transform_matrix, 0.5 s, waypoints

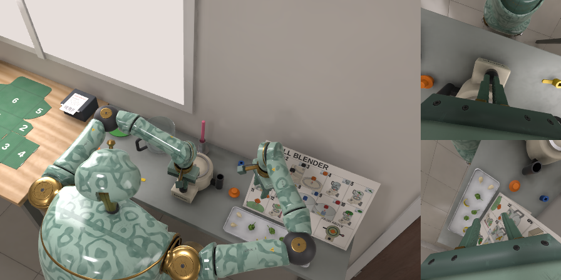R 463 -342 199, 0 0 -100, 71 70 0, 48. L 419 -58 82, -2 0 -100, -7 100 0, 8. Base. Camera -243 -409 1318, 58 22 -78, 42 -91 5
right matrix: -0.702 0.712 -0.001 0.463 0.712 0.702 -0.002 -0.342 -0.001 -0.002 -1.000 0.199; gripper: 0.048
left matrix: -0.998 -0.067 -0.020 0.419 -0.067 0.998 -0.004 -0.058 0.020 -0.003 -1.000 0.082; gripper: 0.008
base: 0.000 0.000 0.000

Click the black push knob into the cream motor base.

left matrix: -0.998 -0.067 -0.019 0.419 -0.067 0.998 -0.004 -0.058 0.020 -0.003 -1.000 0.074; gripper: 0.000
